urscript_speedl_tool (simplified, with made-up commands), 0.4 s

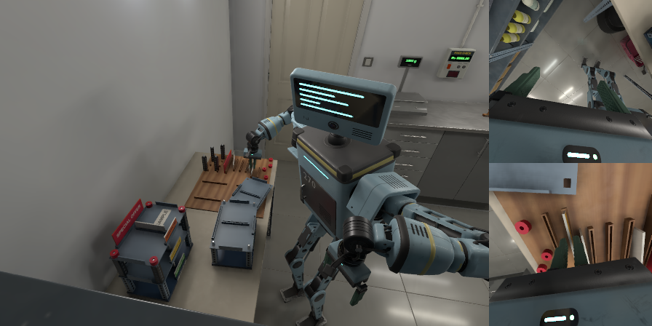R 48 967 1336, 0 100 0, -98 0 19, 12. L 276 714 410, 0 100 0, -37 0 93, 110. Base. Camera 1032, 0 58 82, 100 0 0

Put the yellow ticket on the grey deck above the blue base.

right: speedl(in_tool([0.000, -0.002, 0.043, 0.01, 0.00, -0.02]), a=5)
right: rq_move(226)
left: speedl(in_tool([0.000, 0.000, 0.000, 0.00, 0.00, 0.00]), a=5)
left: rq_move(0)
set_base([0.000, 0.000, 0.000])
